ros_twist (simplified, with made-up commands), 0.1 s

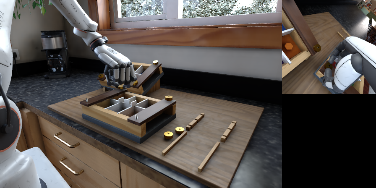R 555 239 88, 1 0 -100, 38 -92 0, 7, tips 24 46 154, 25 87 157, 9 62 99, -14 57 88, -30 56 80. Base. Camera 76 -392 334, 65 68 -33, 72 -70 -3

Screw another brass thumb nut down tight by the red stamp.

twist: {linear: {x: -0.002, y: 0.006, z: 0.001}, angular: {x: -0.02, y: -0.03, z: -1.73}}
gripper: {position: 0.000}
thumb: {thumb_x: 0.000, thumb_y: 0.000, thumb_z: 0.000}
index: {index_x: 0.000, index_y: 0.000, index_z: 0.000}
middle: {middle_x: -0.001, middle_y: 0.000, middle_z: -0.019}
ring: {ring_x: 0.004, ring_y: 0.008, ring_z: -0.020}
little: {little_x: 0.000, little_y: 0.000, little_z: 0.000}
cmd_vel: {linear: {x: 0.000, y: 0.000}, angular: {z: 0.00}}
